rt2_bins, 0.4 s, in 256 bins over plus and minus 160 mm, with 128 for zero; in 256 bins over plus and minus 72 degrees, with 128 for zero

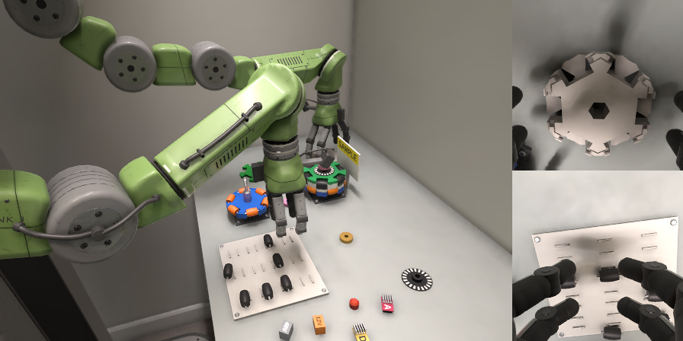R 427 -67 100, 1 0 -100, -10 -100 0, 33, tips 18 -25 147, 18 25 147, -18 24 146, -18 -24 146. L 662 262 43, 0 -1 -100, 86 52 0, 122, tips 18 69 147, 18 -69 147, -18 -69 147, -18 69 147. Base. Camera 293 -544 513, 15 85 -51, 97 -24 -10

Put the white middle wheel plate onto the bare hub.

0 128 128 128 128 128 128 188 128 128 128 128 128 128 128 128 128 128 128 128 129 128 117 128 128 127 21 128 123 128 128 132 128 128 132 128 128 123 128 128 128 128
